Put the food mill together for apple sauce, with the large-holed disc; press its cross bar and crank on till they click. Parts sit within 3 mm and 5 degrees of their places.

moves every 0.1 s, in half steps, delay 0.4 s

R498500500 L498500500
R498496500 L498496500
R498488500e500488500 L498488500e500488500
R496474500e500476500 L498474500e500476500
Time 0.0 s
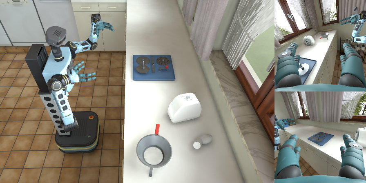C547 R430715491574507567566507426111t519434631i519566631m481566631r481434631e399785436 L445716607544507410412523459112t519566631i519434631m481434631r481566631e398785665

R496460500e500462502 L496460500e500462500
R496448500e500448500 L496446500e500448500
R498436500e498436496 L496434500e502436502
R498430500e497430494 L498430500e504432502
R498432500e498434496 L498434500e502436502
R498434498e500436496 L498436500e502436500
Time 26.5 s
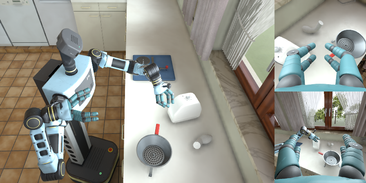C547 R460667382592507539538507408111t519434631i519566631m481566631r481434631e412737341 L554730439547576455431500428023t519519631i519480631m481481631r481520631e502733519

L504500649502468502500e466506591
L500500649502468502500e460504590
L495502650502468500500
L491504649502466500500
L488508648502466500500
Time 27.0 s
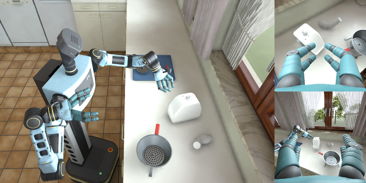C547 R460667382592507539538507408111t519434631i519566631m481566631r481434631e412737341 L558728468555576465447500415023t519519631i519480631m481481631r481520631e499735537

L482510647502466502500e433492591
L478514646502466502500e426488588
L474516646502464502500e418480586
L470518643502464502500e411480581
L467520640502464500500e410494566
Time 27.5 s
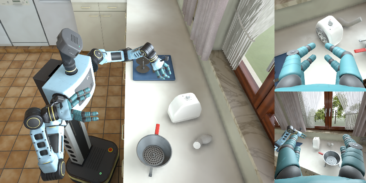C547 R460667382592507539538507408111t519434631i519566631m481566631r481434631e412737341 L557729498561576478467500406023t519519631i519480631m481481631r481520631e489735556

L463524638502464500500e417524541
L461528637502464500500
L457534636502462502500
L455538638504462503500
L451540635504462503500
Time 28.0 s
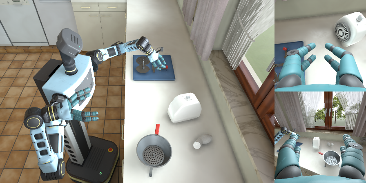C547 R460667383592507539538507408111t519434631i519566631m481566631r481434631e412737341 L552732526564576493489499401023t519519631i519480631m481481631r481520631e472733573

L448542631504462503500
L448542622502464502500
L450544612502466502500e430532495
L452542603502470502500e432524495
L453542597504472503500
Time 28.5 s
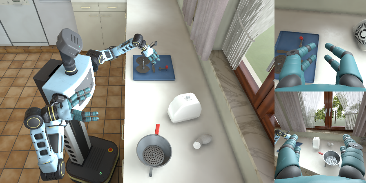C547 R460667383592507539538507408111t519434631i519566631m481566631r481434631e412737341 L544738552564576508513499401023t519519631i519480631m481481631r481520631e458745573

L451542594502472502500
L452544591502474500500
L451550586502474500500
L455558577502476500500
L464566558
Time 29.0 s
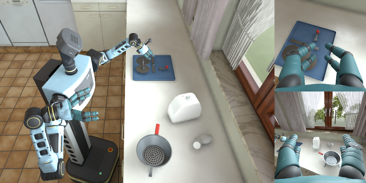C547 R460667383592507539538507408111t519434631i519566631m481566631r481434631e412737341 L534747574560577521533499406023t519519631i519480631m481481631r481520631e444753571

L476566538502488502500
L486550520
hold
hold
hold
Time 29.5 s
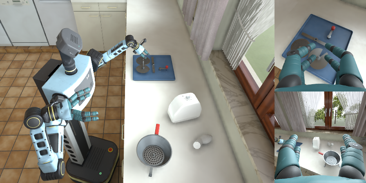C547 R460667383592507538538507408111t519434631i519566631m481566631r481434631e412737341 L526757589557577529546500411023t519519631i519480631m481481631r481520631e434759567

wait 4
L500500498
hold
hold
hold
L498518498
